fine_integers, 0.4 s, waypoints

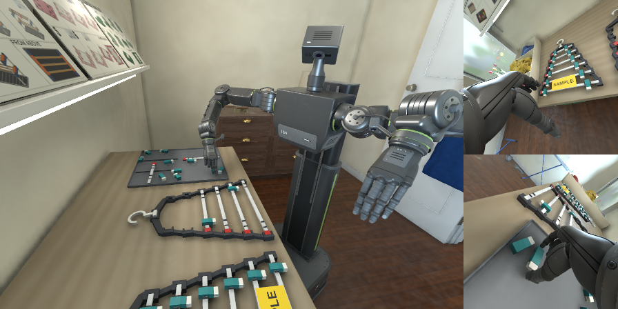R 372 -262 23, 0 0 -100, 38 92 0, 36, tips 12 6 105, 12 72 105, 5 36 62, -9 34 56, -18 33 50. L 437 400 270, 0 0 -100, -100 0 0, 81, tips 13 10 103, 18 -89 104, 3 -90 105, -11 -90 102, -24 -88 86. Base. Camera 874 490 523, -57 -70 -42, -78 62 4
37224,-26247,2253,6114,30797,-72,3567,1240,595,10481,1236,7201,10518,517,3644,6224,-865,3367,5550,-1780,3288,4974,43709,39962,26970,22196,-22201,-14,8060,1264,1036,10330,1772,-8906,10425,335,-8955,10524,-1053,-9011,10210,-2366,-8789,8573,0,0,0

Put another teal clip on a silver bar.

37192,-26242,2108,6117,30794,-73,2898,1243,1063,10481,1280,6286,10523,518,3644,6234,-877,3359,5492,-1759,3292,4900,43698,39969,26972,22202,-22195,9,8060,1264,1036,10329,1772,-8906,10425,335,-8955,10524,-1053,-9011,10210,-2366,-8789,8573,0,2,-2
